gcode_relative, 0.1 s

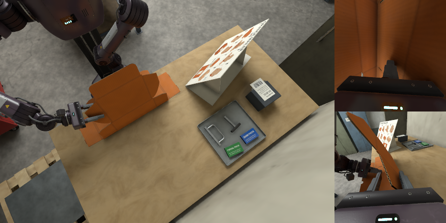R 519 -135 1028, 17 93 -33, 98 -20 -5, 50. L 473 44 897, 82 0 -57, -57 0 -82, 0. Base. Camera 905 -22 1786, -26 18 -95, 55 84 1

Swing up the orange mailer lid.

T1 G91 G1 X12.8 Y0.1 Z4.0 A1.5 B3.6 C0.1 S49.6
